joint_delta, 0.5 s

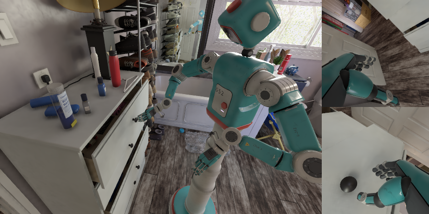R joints 29 63 -79 93 -59 -39 62, 351 -268 126, 71 -53 -46, 61 80 2, 42, tips 10 7 83, 14 58 83, 3 59 83, -8 60 80, -18 60 71. L joints -4 54 -39 140 2 -76 62, 229 142 162, 0 0 -100, -100 0 0, 63, tips 10 8 81, 14 -69 82, 3 -70 83, -8 -70 80, -19 -69 68. Torso joints 533. Camera 528 393 649, -34 -76 -55, -92 38 5

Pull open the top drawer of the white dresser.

R499486498473458505508506t500495500i500502500m500501500r500500500l500501500 L496508505494504513502500
